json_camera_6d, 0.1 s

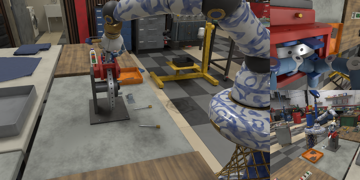R -106 -150 878, -14 41 90, 29 -85 44, 3, tips 0 -9 130, 6 2 130, -13 3 133. Base. Camera 1318, -1 -89 -46
{"arm": {"position": [-0.106, -0.150, 0.878], "rotation": [-0.947, -0.322, 0.001, 0.290, -0.851, 0.437], "gripper": 0.003, "thumb": [0.000, -0.009, 0.130], "index": [0.006, 0.002, 0.130], "middle": [-0.013, 0.003, 0.133]}, "base": [0.000, 0.000, 0.000]}

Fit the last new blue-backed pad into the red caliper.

{"arm": {"position": [-0.106, -0.149, 0.878], "rotation": [-0.943, -0.332, 0.007, 0.301, -0.846, 0.440], "gripper": 0.016, "thumb": [0.000, -0.020, 0.132], "index": [0.017, 0.009, 0.132], "middle": [-0.018, 0.009, 0.132]}, "base": [0.000, 0.000, 0.000]}
